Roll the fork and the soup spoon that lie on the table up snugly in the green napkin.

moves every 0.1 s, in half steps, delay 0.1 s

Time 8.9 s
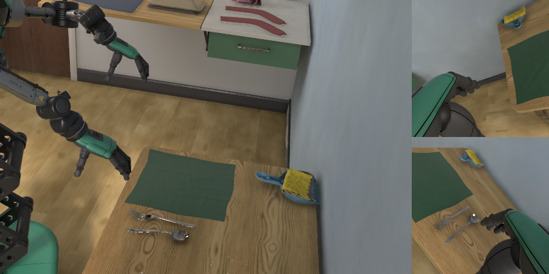C531 R452691512500600499598500521096t515488623i521606624m504606625r487607622l472604602e368592478 L452680625500600500402500478096t515512623i521394624m504394625r487393622l472396602e387655692

hold
Rm500498500
Ri498500500m500481499r500489501l500498501
Ri496500500m500456485r500458494l502476507
Ri495500500m502444462r502436467l506446496
Ri496500500m502457456r503447447l507438468
Rm502480467r502475452l504460454
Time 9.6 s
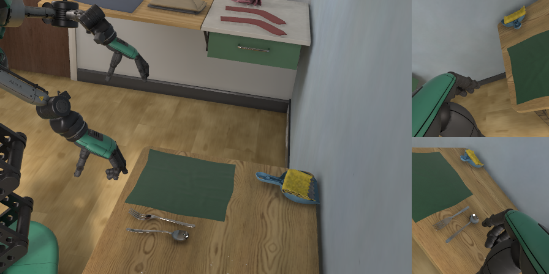C531 R452691512500600499598500521077t515488623i517605624m505554601r488552605l476565606e368592478 L452680625500600500402500478096t515512623i521394624m504394625r487393622l472396602e387655692

hold
Rm500498493l501500485
Rm500500495r500500498l501500497
Rl501500498 B502501498
Rr500500499 B507502492
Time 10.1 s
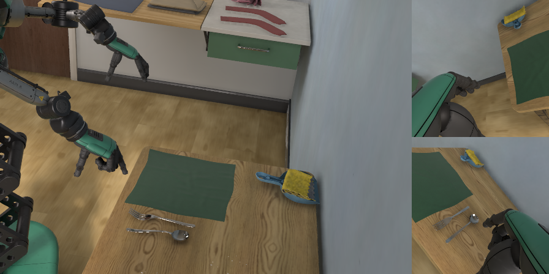C531 R452691512500600499598500521072t515488623i515605624m506543575r490540567l479539563e368592478 L452680625500600500402500478096t515512623i521394624m504394625r487393622l472396602e387655692

Rl500500498 B514504483
Rl500500498 B522506475
B528508468
B533509462
B537510457
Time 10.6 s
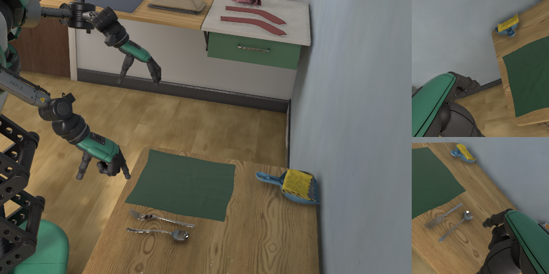C531 R455691508500600499599500513072t515488623i515605624m506543574r490540566l478539560e368592481 L464680620500600500401500487096t515512623i521394624m504394625r487393622l472396602e402655692

B540511454
B541511452
B541511452
B540511453
B537510456
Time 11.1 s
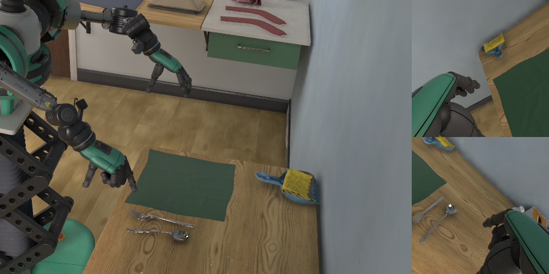C531 R460691498500600499600500495072t515488623i515605624m506543574r490540566l478539560e370592486 L489680607500600500400500504096t515512623i521394624m504394625r487393622l472396602e439655688

B533509461
B529508467
B523507474
B516505482
B508502490
